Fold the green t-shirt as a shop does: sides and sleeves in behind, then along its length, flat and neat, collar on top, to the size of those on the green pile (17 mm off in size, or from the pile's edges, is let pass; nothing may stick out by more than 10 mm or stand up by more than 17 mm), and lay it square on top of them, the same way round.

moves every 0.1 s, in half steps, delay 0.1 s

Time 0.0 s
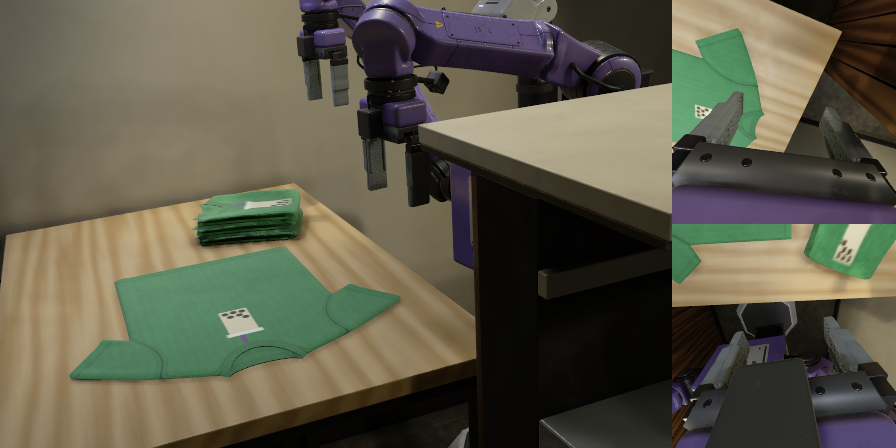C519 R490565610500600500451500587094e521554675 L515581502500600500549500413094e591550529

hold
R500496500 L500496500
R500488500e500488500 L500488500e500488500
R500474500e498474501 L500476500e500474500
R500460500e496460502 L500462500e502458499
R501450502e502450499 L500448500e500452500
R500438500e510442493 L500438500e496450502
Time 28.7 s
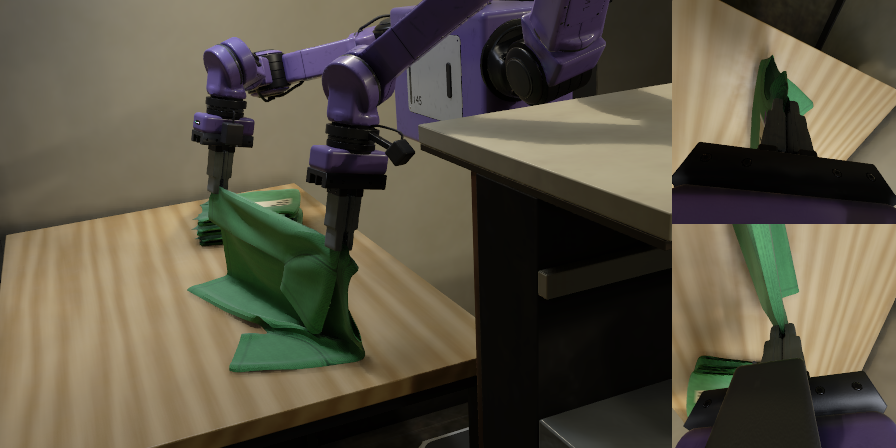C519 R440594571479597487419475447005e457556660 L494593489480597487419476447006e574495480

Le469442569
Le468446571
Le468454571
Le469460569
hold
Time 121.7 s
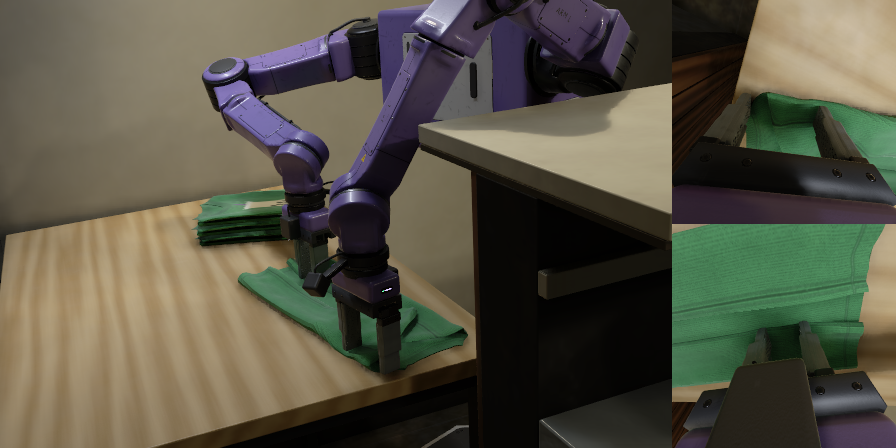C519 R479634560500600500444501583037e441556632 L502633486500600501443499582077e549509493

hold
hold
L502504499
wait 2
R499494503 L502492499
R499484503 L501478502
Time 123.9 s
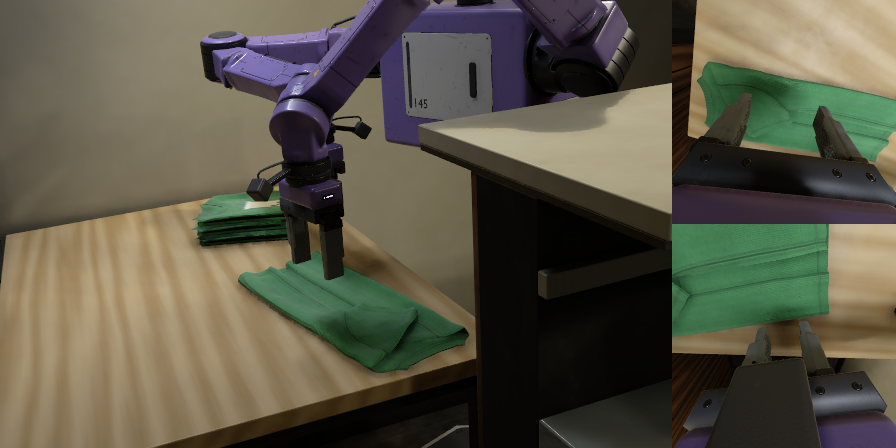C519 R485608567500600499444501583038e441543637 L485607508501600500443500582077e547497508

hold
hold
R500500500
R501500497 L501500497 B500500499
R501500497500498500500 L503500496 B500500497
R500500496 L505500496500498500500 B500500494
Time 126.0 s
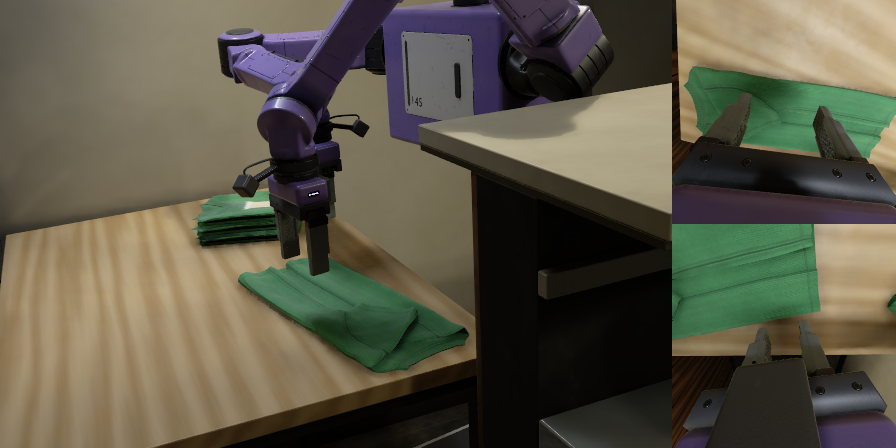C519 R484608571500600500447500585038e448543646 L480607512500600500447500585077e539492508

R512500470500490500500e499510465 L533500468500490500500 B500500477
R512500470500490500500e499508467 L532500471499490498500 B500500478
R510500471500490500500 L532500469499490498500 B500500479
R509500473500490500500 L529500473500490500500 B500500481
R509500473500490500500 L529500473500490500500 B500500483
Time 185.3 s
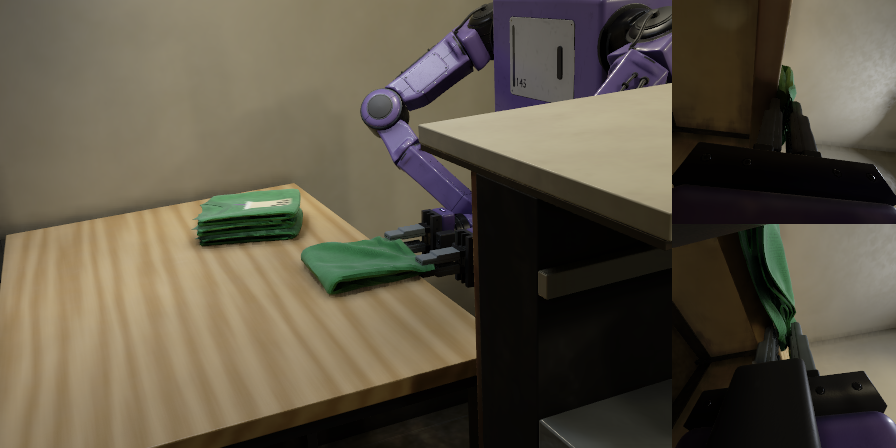C519 R513632595407496463504400501018e519583663 L525632563407496464504400501012e574582517

R500506500500500500495
R500502500500500500495
L500502500
hold
hold
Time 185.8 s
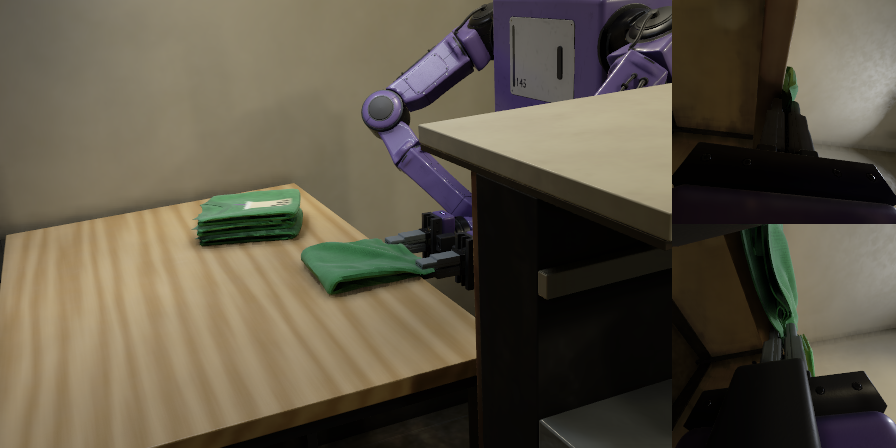C519 R513633595407496463503400501007e519583663 L525633563407496464504400501007e574582518

hold
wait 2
R499492498503500496500 L500490500502500495500
R499482498503500492500 L500480500505500491500
R497470499506500486500 L497470499506500486500
R497464499508502480500e473452504 L497464499506500481500
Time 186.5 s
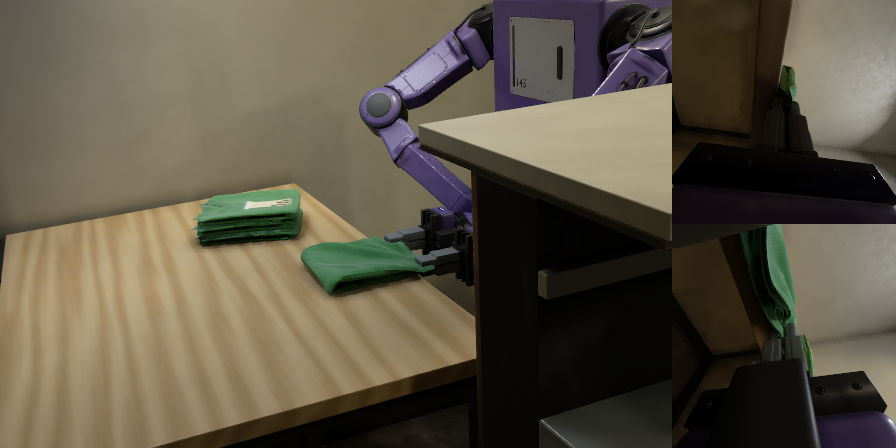C519 R513632594407500463500400500007e518582663 L525631563407500464500400500007e573581517

R495458498510502475500 L495458498510500475500
R495456498510500471500 L495454498512498470500
R495456498513500467500 L495456498513498467500
R495458498513500467500 L495458498513500467500
R495460498513500467500 L495462498513500467500
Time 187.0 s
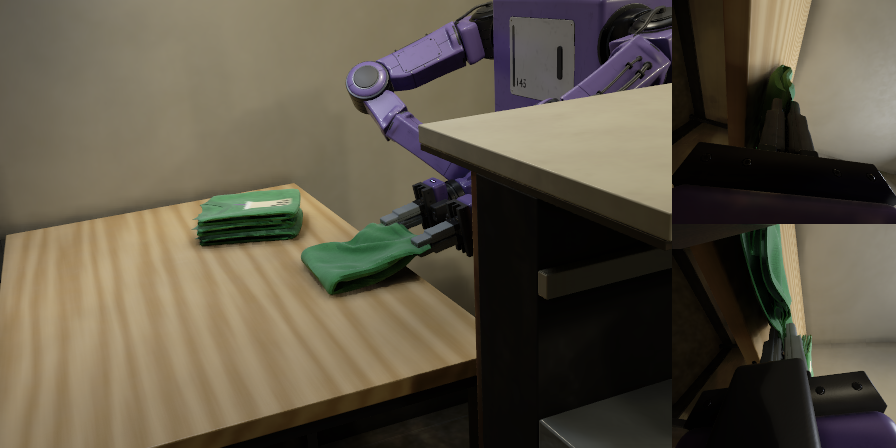C519 R512622594409523464479403492007e511568664 L524622562409523464479403491007e569567512

R495464498513500467500 L494462496513500467500
R495464498515500466500 L494464496512500465500
R495464498515502466500 L494464496512500465500
R494462496514502464500 L494464496514500464500
R503506496498500505500e502514495 L502500499502500499500
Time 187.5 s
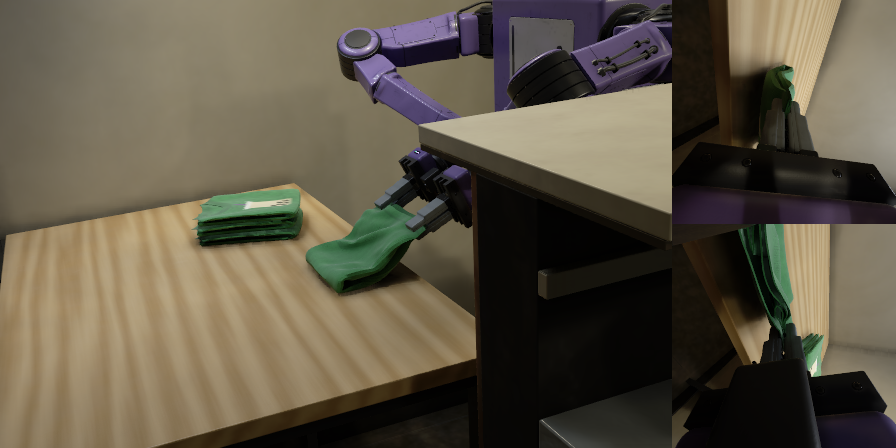C519 R510614594418549468455413482007e508551668 L523616562416543467460410485007e569550507

R504520498494498519500
hold
hold
hold
hold
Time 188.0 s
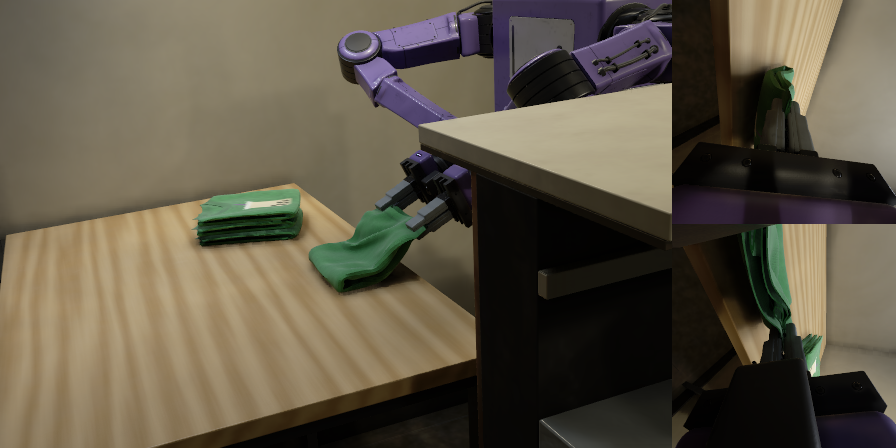C519 R511616594416544467460410483007e508552667 L523615562416544467459410484007e569550507

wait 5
L502500499e484472517
Re500502500 Le467444538
Le458420560
L499500503e459414571
Le463414580
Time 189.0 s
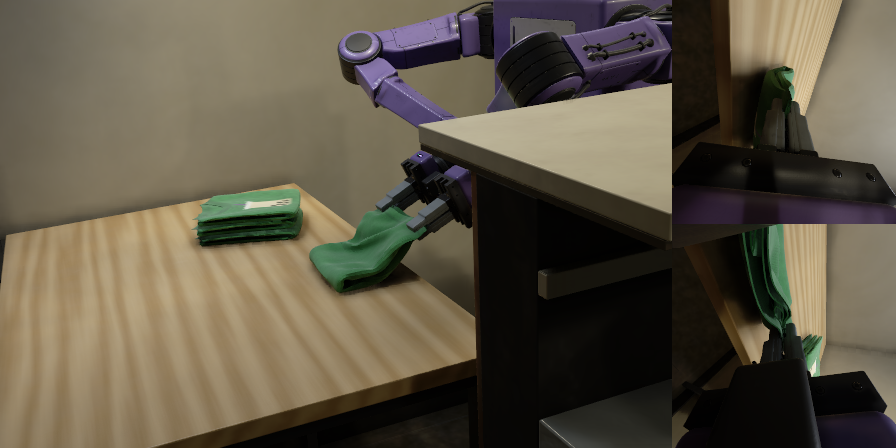C519 R511616594416544467460410483007e508552667 L523616562416543468460410484007e564542512

Le470416588
Le480430581
L501498497
L500498500499500498500
hold
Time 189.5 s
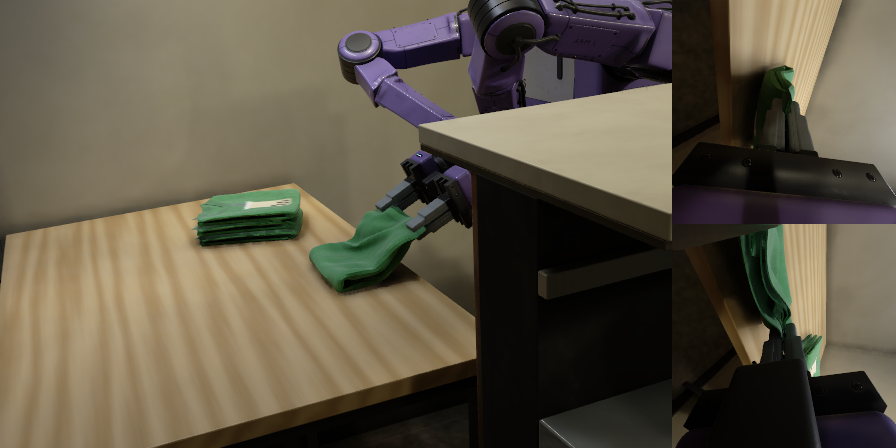C519 R511616594416544467460410483007e508552667 L523616562416543468460410484007e558526530

hold
hold
hold
R496484500505500487500 L496486497505500487500
R492468497508502476500 L494472496510498475500
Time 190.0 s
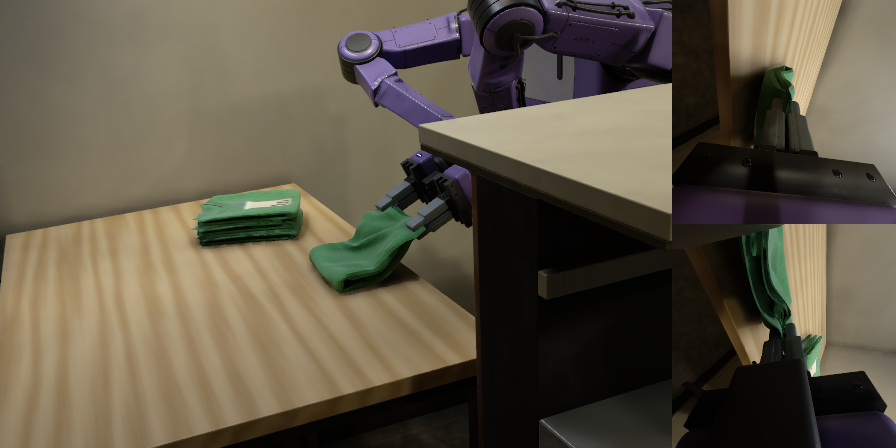C519 R511616594416544467460410483007e508552667 L523615562416543467459410484007e558525530

R489456496513502467500 L491458495513498467500
R492458497514502464500 L494458496514500464500
R492458497513500463500 L492458497514500464500
R491458495513500463500 L490460498516500463500
R489460496514500464500e508460539 L488460499516500463500
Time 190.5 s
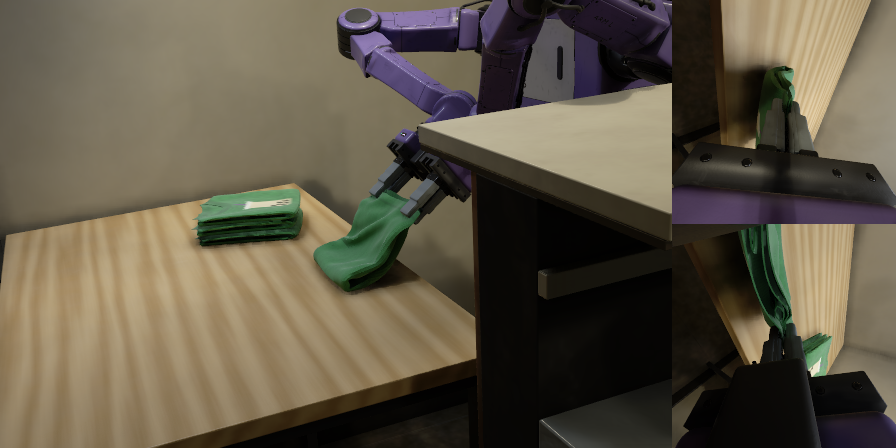C519 R509608593428564473440423477007e508539674 L522608561429564471440423477007e569511520

R489460496514500464500e509468531 L488460497516500463500
R489462496514500464500e508474525 L489460496514502464500
R491462495512500465500 L490464498513502467500
R495476498508500476500 L494474501511502477500
R497488499 L496488502505500488500
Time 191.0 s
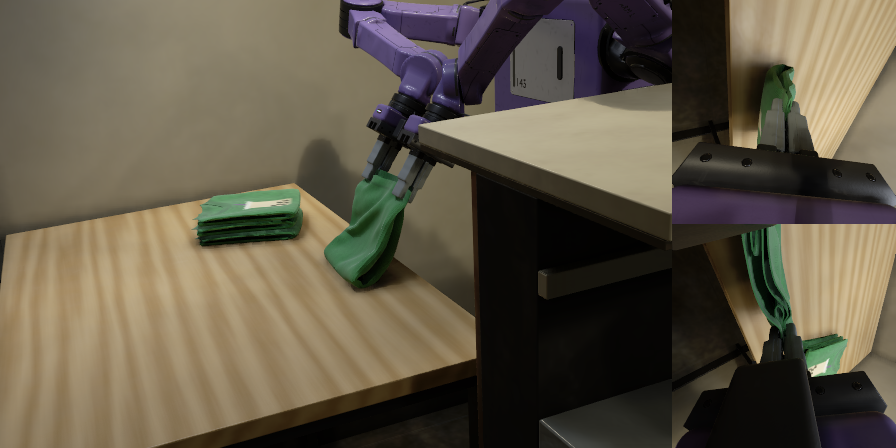C519 R507599593449584480422445470007e509531681 L519599561449584480422445470007e580505511

hold
hold
L502500499
hold
hold
hold
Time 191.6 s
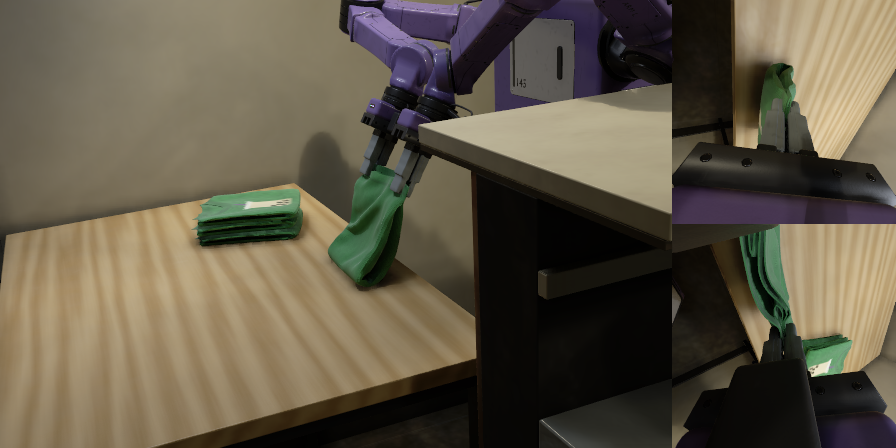C519 R506597592453586482419450469007e510530681 L519597561453587482419450468007e581505510

R499494503502500495500 L498496501502500495500
R497488504504500489500 L495490503503500492500
R492480506506500484500 L492480506506500486500
R492476511508500480500 L492474511508500480500
R488468517510500475500 L490466516510500475500
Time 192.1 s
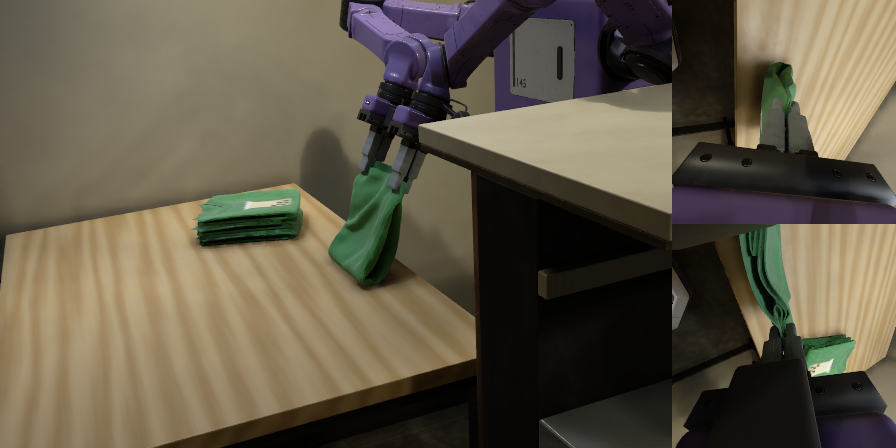C519 R505595593459590484416456468007e510529682 L518595561458590484417455467007e582504510

R491462522513500472500 L490462520512500470500
R491456527514500469500e507488519 L491456527513500467500
R493454530513500467500 L493454532513500467500
R498452537511500468500 L499452538512500470500e480502519
R503450543510500471500 L504450545511500472500e478500524
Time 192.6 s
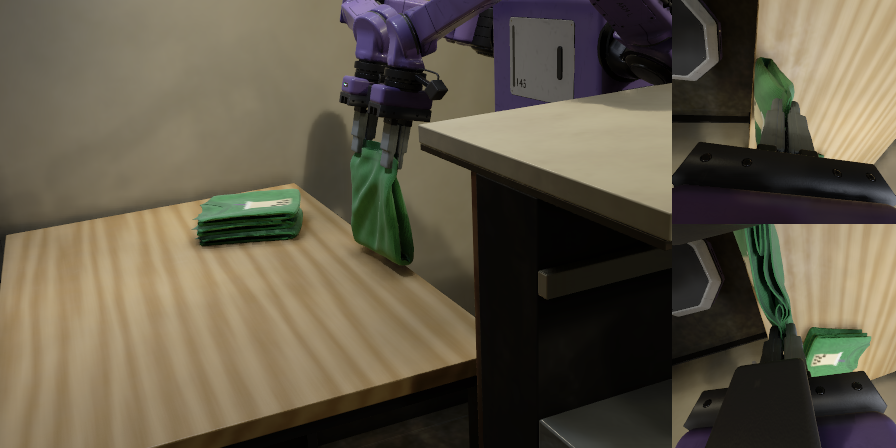C519 R503586599480598492409479464007e512526686 L516586567481598492409479464007e580504512

R512452548512498474500 L512452548512500474500
R517456545511498477500 L521458548510498475500
R525464541510494480500 L527464542509494478500
R529468537509492482500 L533468540507492483500
R534474537510490484500 L539472539508490485500
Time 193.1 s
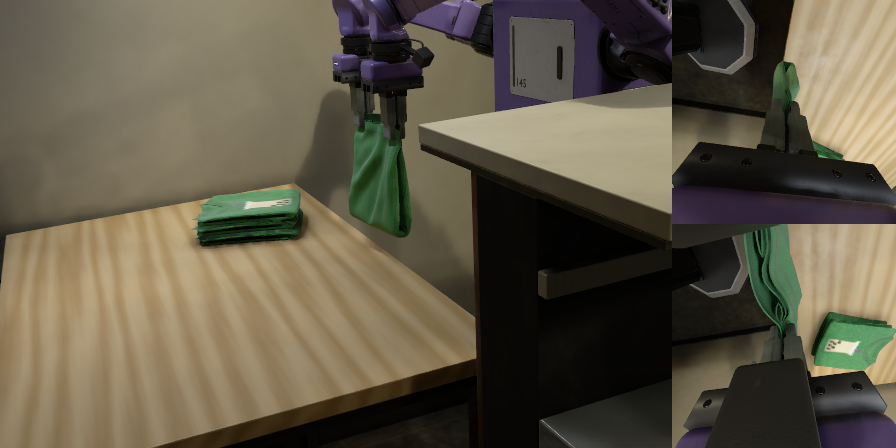C519 R507576608499600499408499461007e515522692 L520576577500600500408500462007e577503518

R535474536508490485500 L546474540506490486500
R541478538508490485500e511494522 L553476541506488486500e507486510
R544480536508490485500e511496522 L558480541506488486500
R544486532507490488500 L557486539506490486500
R540492527506492490500 L552490533505492488500
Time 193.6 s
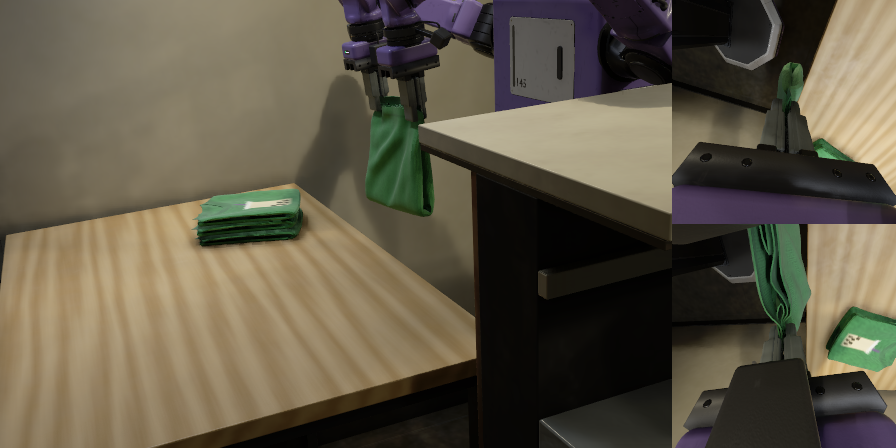C519 R516571617510599505412511454007e518520697 L531571586510599505412511454007e578499520

R533496522505494491500 L541494525505494491500
R525498515505496493500 L531496518504496494500
R513500509 L519498511
hold
hold
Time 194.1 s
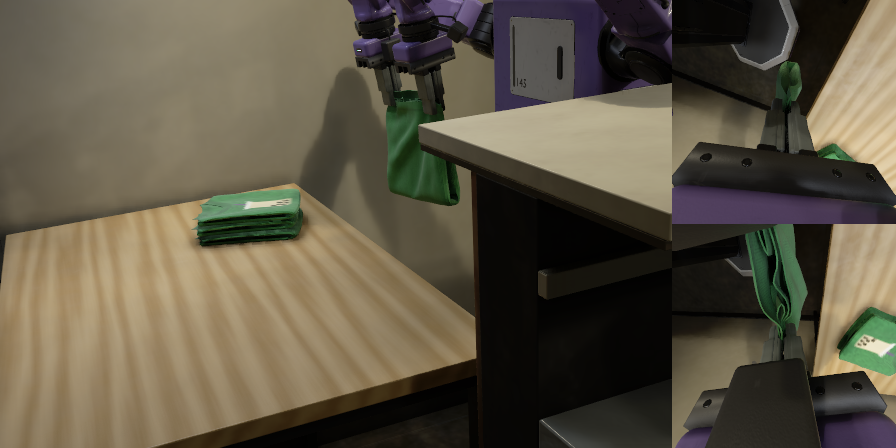C519 R521570620515599508414517452007e519519699 L538570591515599508414517452007e580497521

hold
hold
hold
hold
hold
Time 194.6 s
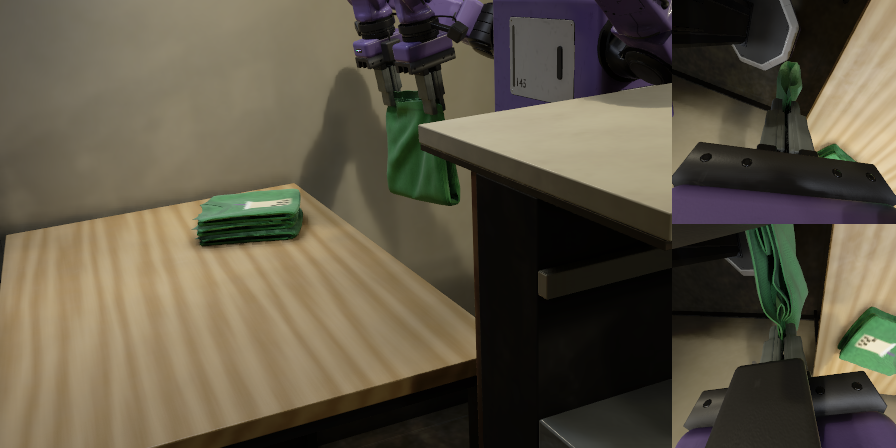C519 R521570620515598509414517452007e519519699 L538570591515599508414517452007e580497521

hold
B507500500
B520500500
B536500500
L489504496501498497500 B549500501
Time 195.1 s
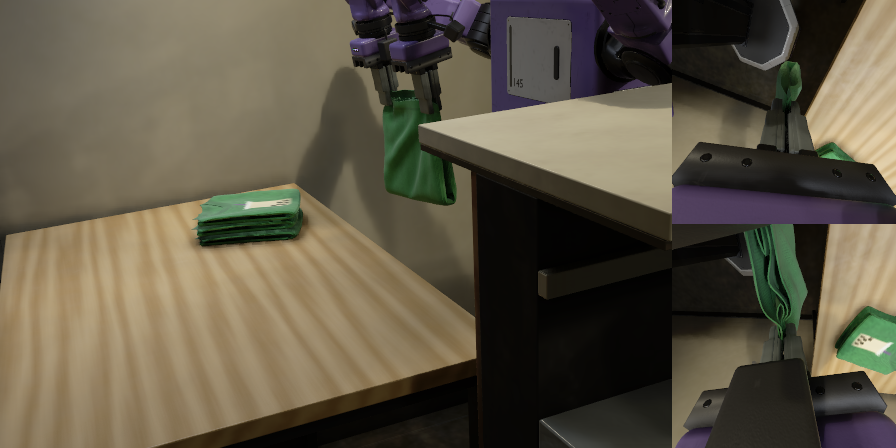C519 R518569619514599508414517452007e516519698 L535569590514599508414516452007e577497520

R488504495 B557500501
B558500501
B553500500
B542500500
B527500500
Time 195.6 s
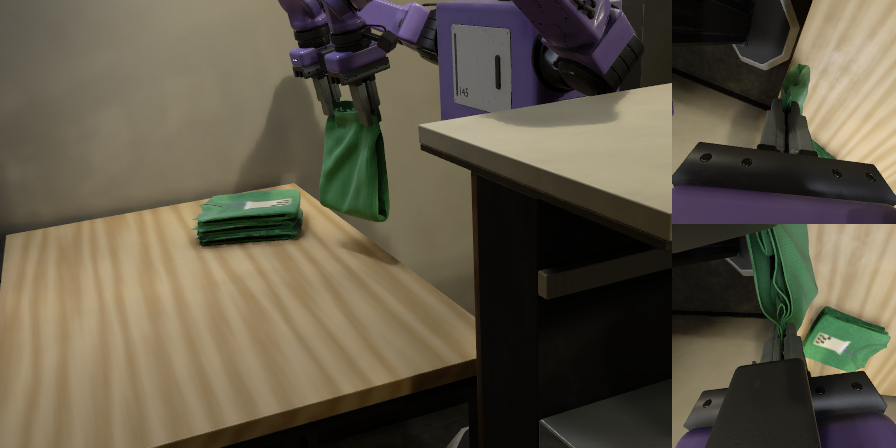C519 R490570608515598509414518452007e491519688 L507570579516598509415518451007e552497510

B512500499
L508498503 B505500491
B508500477
B515499460
R492502502 B521499447
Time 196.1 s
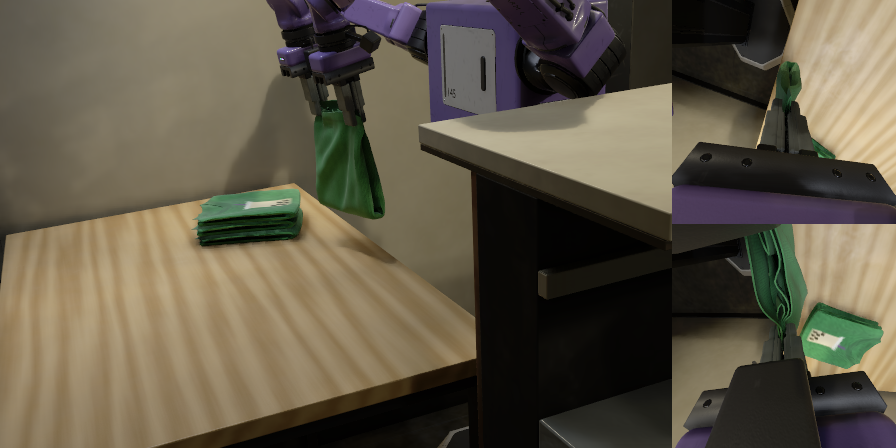C519 R486569610515599508412517455007e485519688 L502570580515599508413517454007e541497508

R490504503 B525499437
R497502504499500498500 L495500503500502500500 B528498430
L504498503500502500500 B530498423
B531498422
B530498424
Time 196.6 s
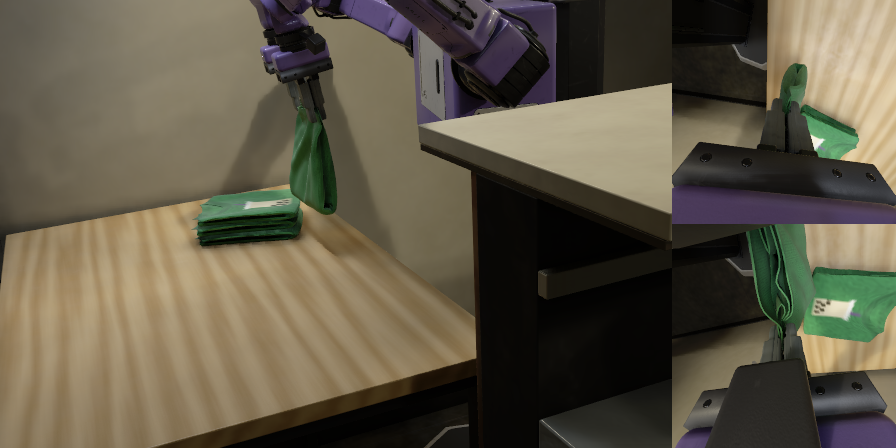C519 R476570630517598504404517477007e495519705 L484570597517598504404517477007e508497517

R498500501 B528498428
B525498436
B522499448
R504498498 B516499461
B510499476
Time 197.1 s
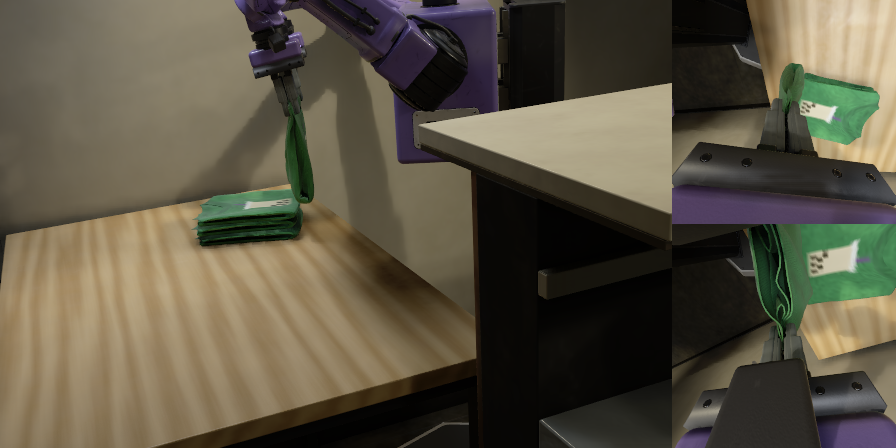C519 R472570651518598500402518499007e508519720 L472570617518598500402518499007e476497535

B504500489
R502498495 L502498495
hold
hold
hold
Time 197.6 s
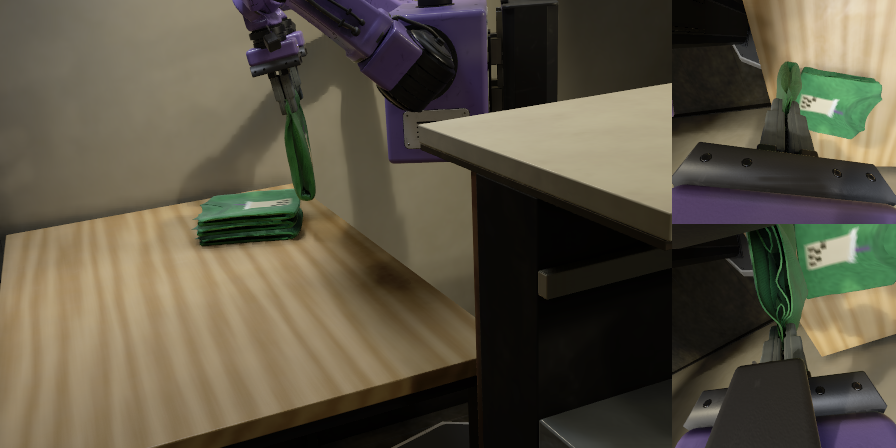C519 R472570653518598499402518502007e511519722 L471570619517598499402517502007e471497538

hold
hold
hold
hold
hold
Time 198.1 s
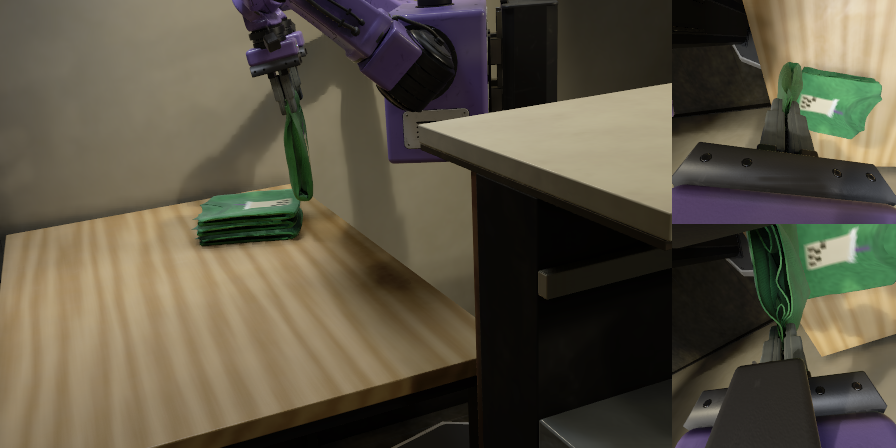C519 R472570653518598499402518502007e511519722 L471570619517598499402517502007e471497538

hold
hold
hold
hold
hold
hold
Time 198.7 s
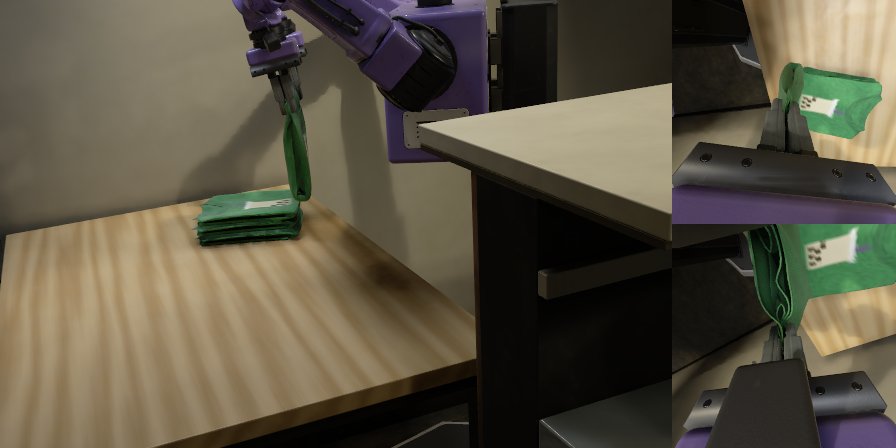C519 R472570653518598499402518502007e511519722 L471570619517598499402518502007e471497538

hold
hold
hold
R505500502 L504500503
R509502505 L510502506
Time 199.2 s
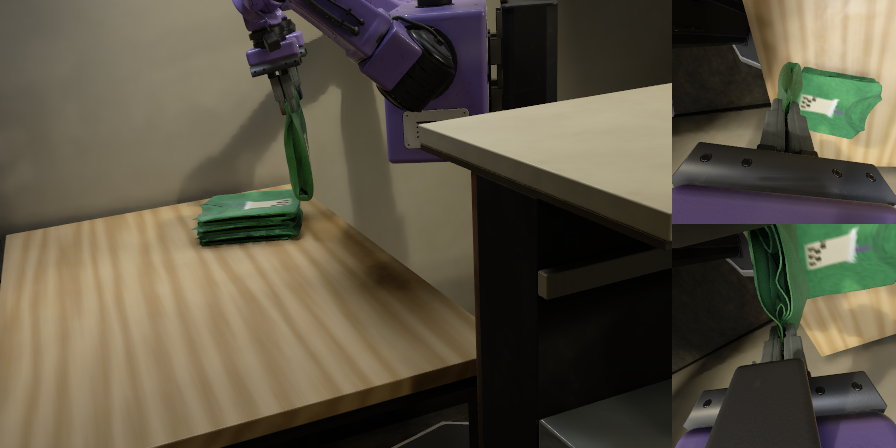C519 R472570653518598499402518502007e511519722 L471570619518598499402518502007e471497538

R516506510 L516506510
R518510514501502497500 L520508513501502497500
R521514516 L520512517
R520520517 L518518518500502496500
R517526516501500497500 L515526517
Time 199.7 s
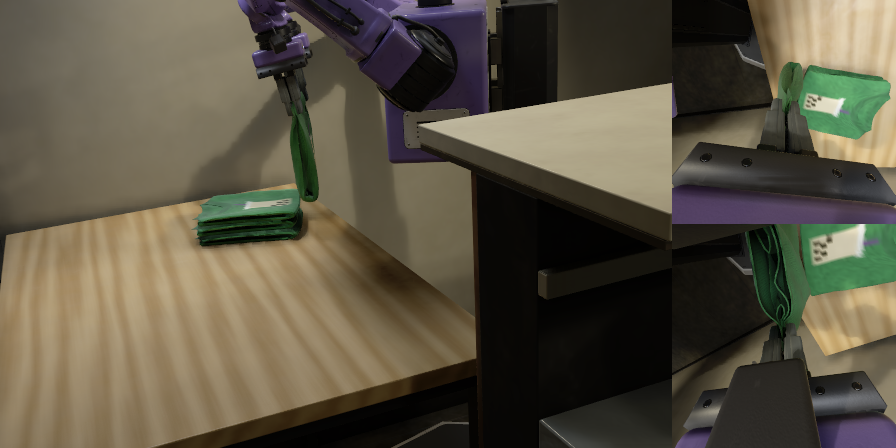C519 R475571655518598499402518503007e513520724 L474571621518598499402518503007e471497541

R512530516500500496500 L512530516501500497500
R505532515 L507532514501500497500
R499532512 L499532512
R486526507501498497500 L489526505501498497500
R475518503501496497500 L479518503500496500500
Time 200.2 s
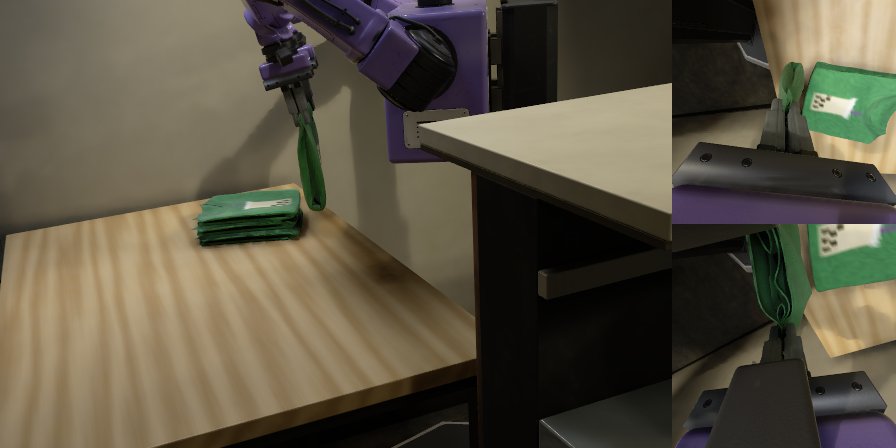C519 R477578659520598499402520503007e516524727 L477578625521598499402521503007e469499545

R464510500500494500500 L473510500500494500500
R463504498 L470504499500494500500e492512497
R468502498500496500500 L472502498
R472500498 L475500499
R477500498500498500500e487506495 L479500499500498500500
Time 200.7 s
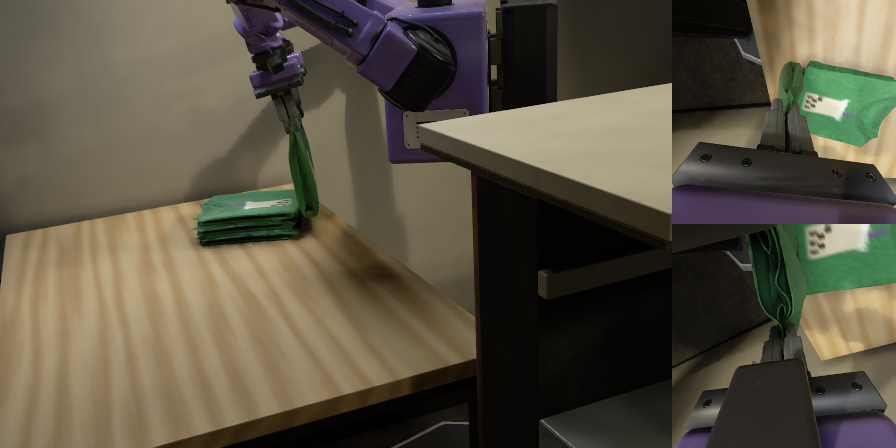C519 R471581659521598500402521499007e511524725 L471581625521598500402521499007e467502546

R484500499 L484500499
R491500500
hold
hold
hold
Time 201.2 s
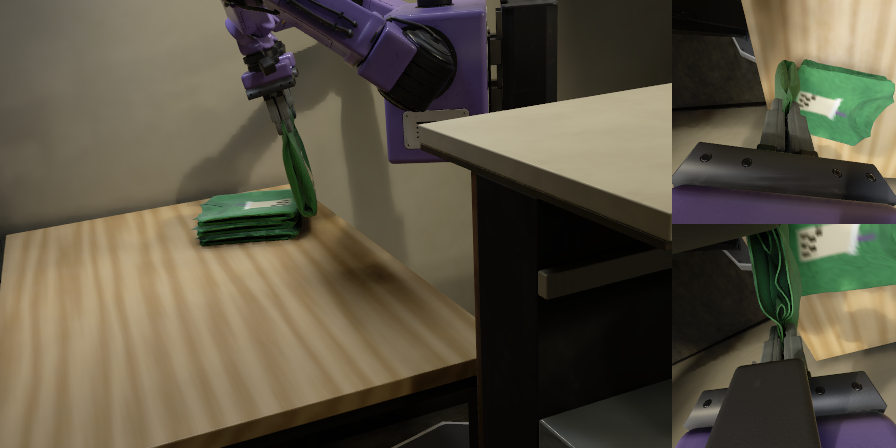C519 R467581659521598500402521498007e509525724 L468581625521598500402521498007e467502546

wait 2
R495500498500498500500 L495500498
R488500499 L490500498500498500500
R479500497 L481500498
R472502498501498497500 L474502497501498497500
R465506497 L467506496500498496500
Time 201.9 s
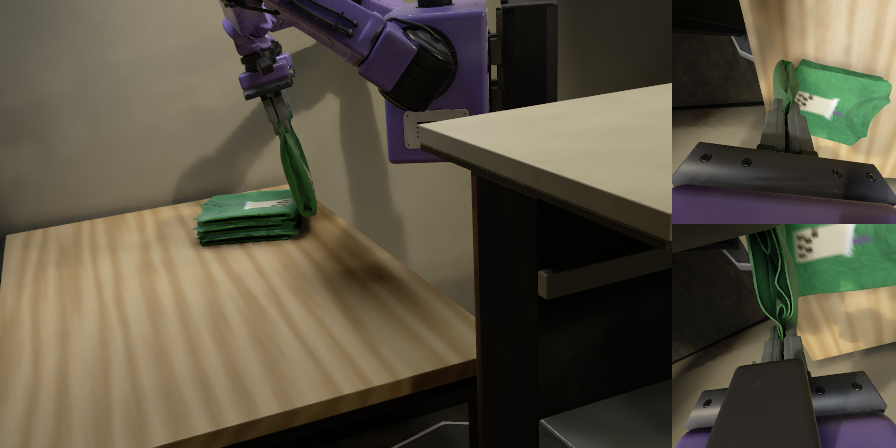C519 R465581659521598501402521497007e508525723 L466581625521598500402521497007e467503545

R461510497500498496500 L462510496500498496500
R458514496500498496500 L460514495500498496500
R460516495501498493500 L462516496502498495500
R462520494501498493500 L464520495501498493500
R462524494501498493500e465518475 L464524495501496493500
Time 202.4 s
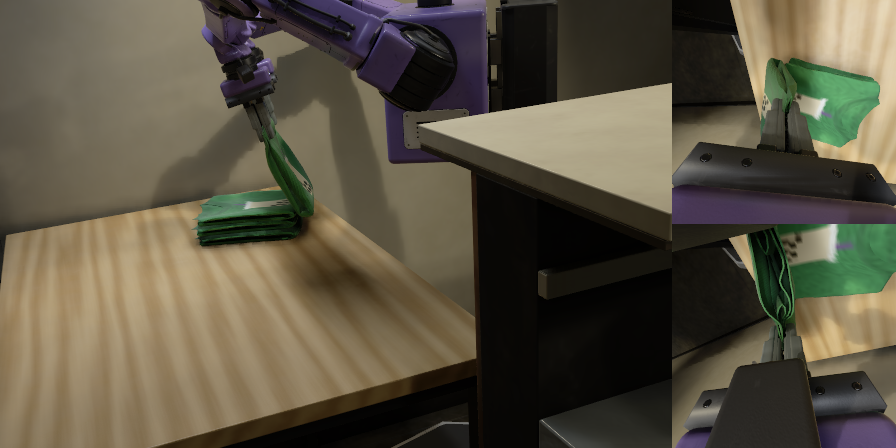C519 R456583658525597501403526496007e501525718 L457583624525597501403525496007e464506545

R464526495500498491500 L466526494500498491500
R465528497500498491500 L467528496500498491500e481536502
R468530498500500491500 L470530497501500488500
R470530497500500491500 L471532496501500488500
R474530497500500491500 L474528497500500491500
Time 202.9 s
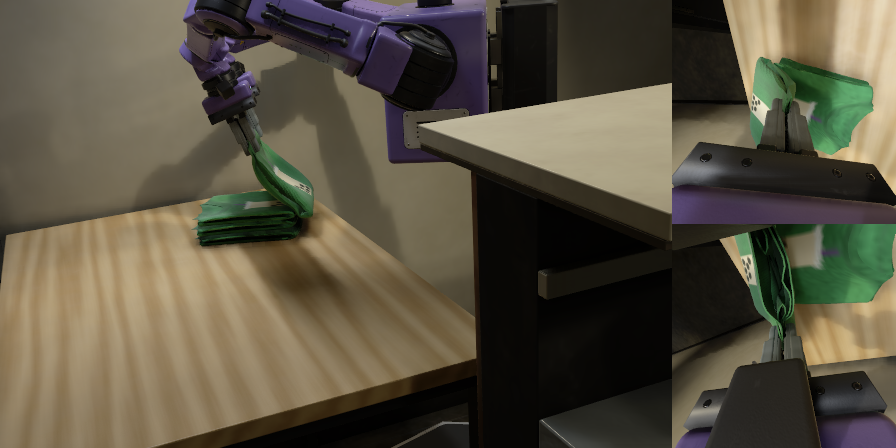C519 R448590657532595502406532494007e494529712 L450590623533595502406533494007e460513546

R479526497501498493500 L479524497501498493500
R486520498502500495500 L486520498500498496500
R490514498500500496500 L490516498500500496500
R495508498
hold
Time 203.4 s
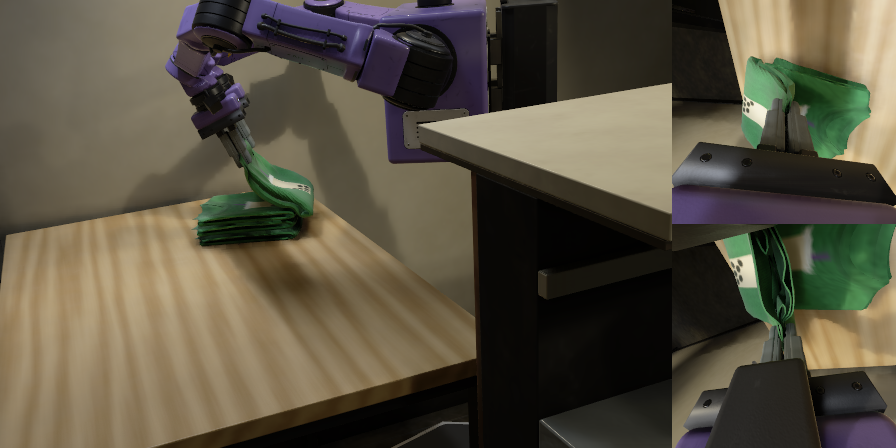C519 R444595657537593502407538494007e489531707 L446595623538593502408538494007e458519548

hold
hold
hold
hold
R497502499501500497500 L496504500
R493506499 L493508499501500497500
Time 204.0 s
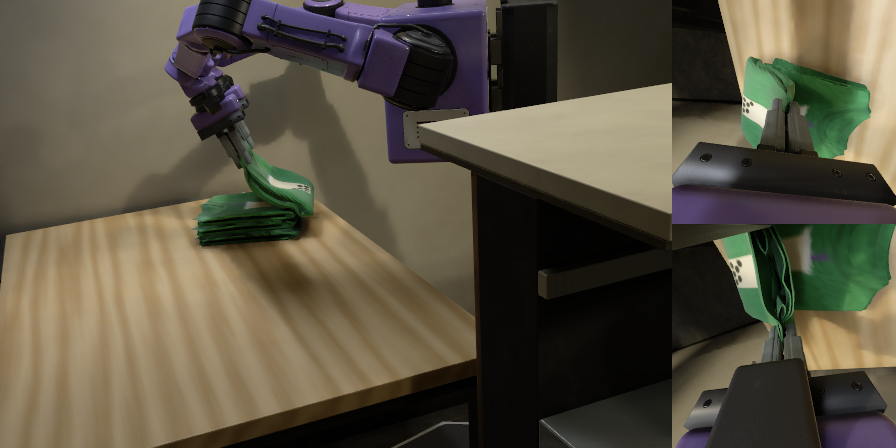C519 R443595657537593502407537494007e489532706 L446595623538593502408538494007e458519548

R488514499502500495500 L488514499501500493500
R486518498501500493500 L486518498500500491500
R481524498502500490500 L481522498502500490500
R479526497501500488500 L477526498501500488500
R477530498501500488500 L477530498501500488500
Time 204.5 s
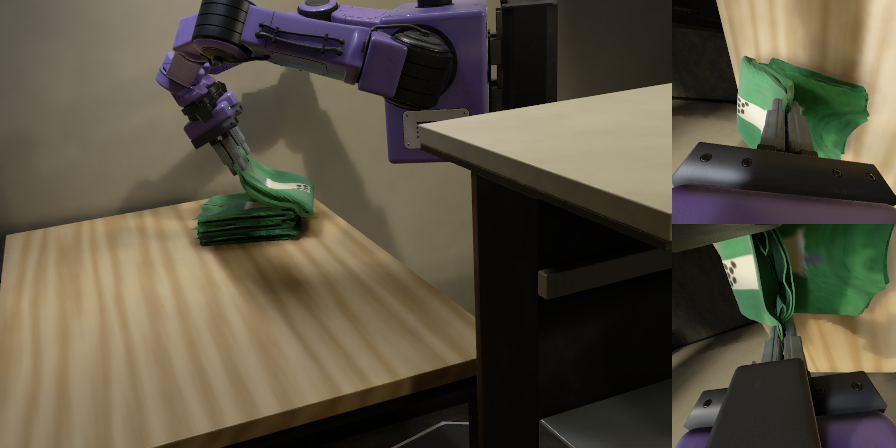C519 R440599656542591503410542494007e486534702 L443599622542591503410542495007e457523550

R476532496500500487500 L477532498501500488500
R477534498501500488500 L477532498501500488500
R479534497501500488500 L479534497501500488500
R479534499500500491500 L481536498501500488500
R481534498500500491500 L481536498500500491500
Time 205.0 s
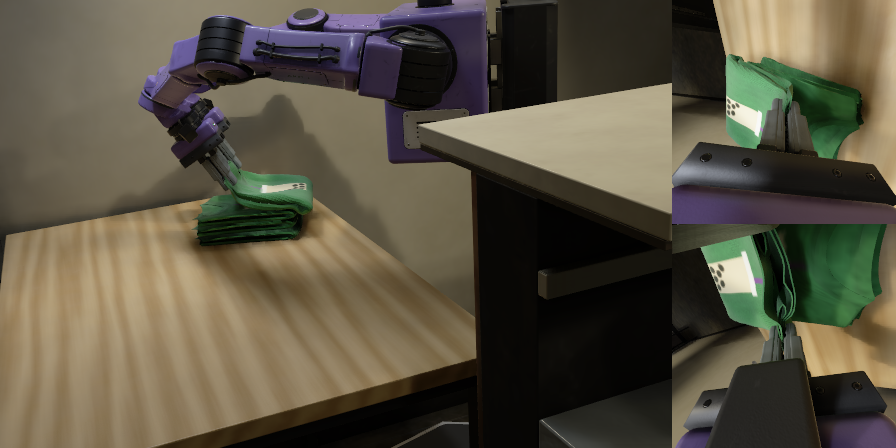C519 R435606656551586503414551494007e480539693 L437606622551586503414551495007e455532554

R479534499500500491500 L479534499500500491500
R479530497502500490500 L477530498500500491500
R476526496 L477526498
R479520497 L477520498500498496500
R481516498501500497500 L481514498
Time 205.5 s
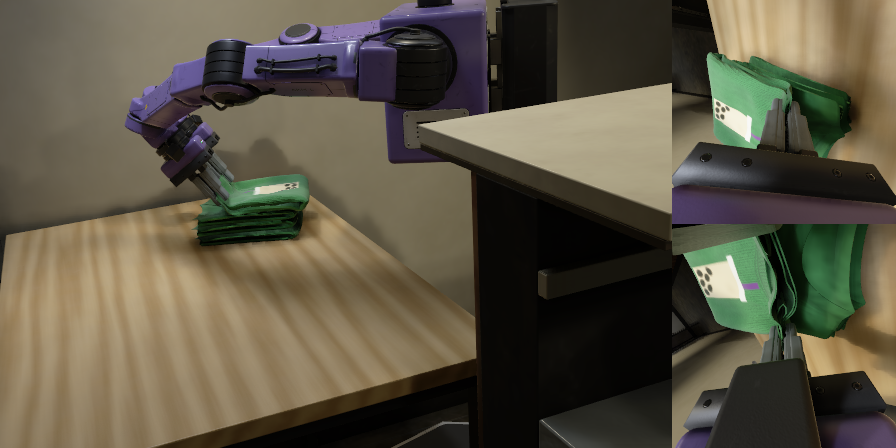C519 R430613655557582504418557495007e476546681 L432613622557582503418557495007e455541560

R488510499 L487510500
R493506499
hold
hold
hold
R496500502 L496500502
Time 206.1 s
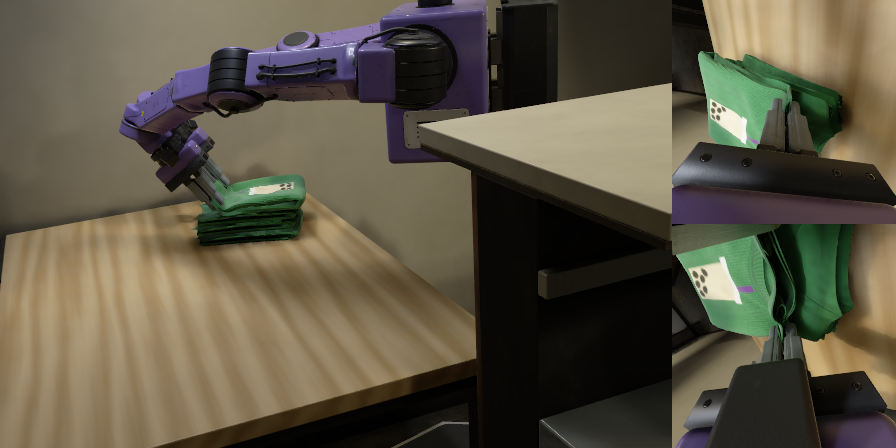C519 R428615655558582504419558495007e475550674 L430615622557582504418557494007e456545563

R493502504 L495502503
R491502504500498500500 L494502505
R490502507 L494502505
R489502505 L492502506
R491504504 L491504504
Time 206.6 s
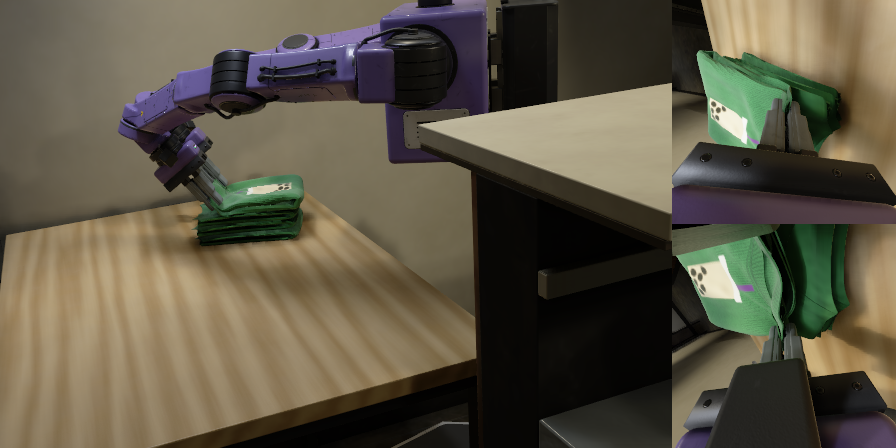C519 R427615656558582504419558494007e475551672 L429615622557582504418557494007e457546565

R492504502 L492504502
R494504501 L494502501
L496502500
hold
hold
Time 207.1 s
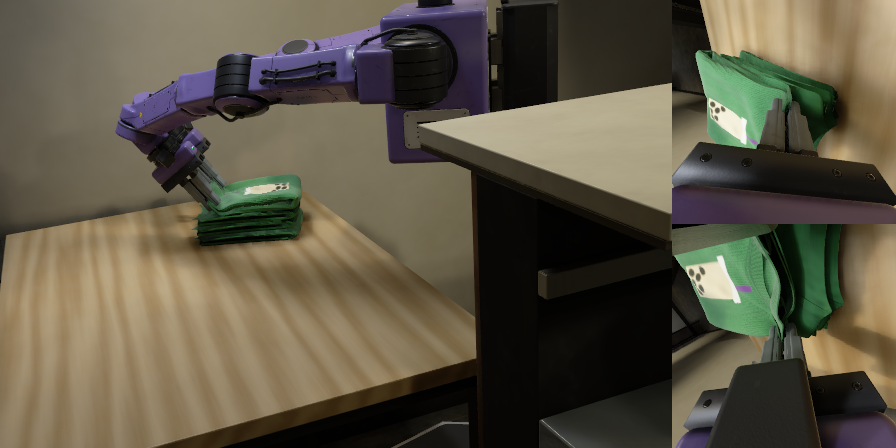C519 R425615656558582504419558494008e475553667 L428615623557582504418557494008e457548567

hold
R496500500501500502507 L496502500500498500506
R494500501501500502516 L494502501500498500515
R491500500499500503500 L491500500501500502500
R490500498499500503508 L491498500500500504508
R488500499498500505500 L488496499501500506500
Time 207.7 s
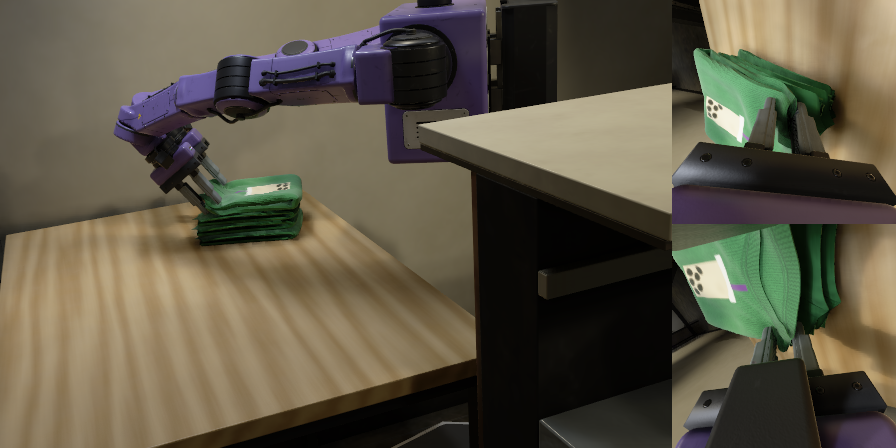C519 R424615657557582504418557494024e475554666 L427616623557582504418557494023e458549568

R488500497499500507500 L487498500501500506503
R484498499500500509500e502502486 L484500499499500507500
R482498500500500509500e501500484 L480502501498500510500
R478500500499500512500e503498488 L478500500499500512500
R475500499501500515503e498494501 L472498498499500516500
